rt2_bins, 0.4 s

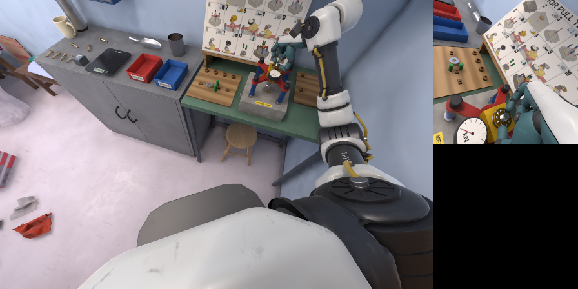R 533 -420 1005, -1 8 -100, 100 7 0, 15, tips 17 25 107, 18 67 108, 6 44 67, -10 42 60, -22 41 54. Base. Camera 88 -26 1384, 44 -15 -89, -30 -95 2

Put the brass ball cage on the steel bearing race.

0 128 128 127 128 128 128 221 128 128 128 128 130 128 128 128 128 128 128 128 128 128 128 128 128 128
